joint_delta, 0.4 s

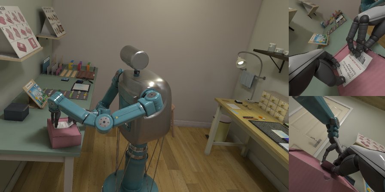R joints 33 16 -70 121 -62 -81 76, 492 -23 893, 82 5 -57, 58 -13 81, 0, tips 15 40 124, 21 49 125, 5 52 125. L joints 76 4 -46 64 72 -84 -44, 580 -21 886, 1 0 -100, -4 100 0, 34, tips 15 -21 124, 21 -70 125, 4 -71 125. Torso joints 220. Base. Camera 733 1230 1570, -47 -81 -34, -88 44 16

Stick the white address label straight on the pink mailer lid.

R500500500501501500499500t502517494i499490496m500495497 L470524499594493487556498t501498500i500499500m500500500 B500500500
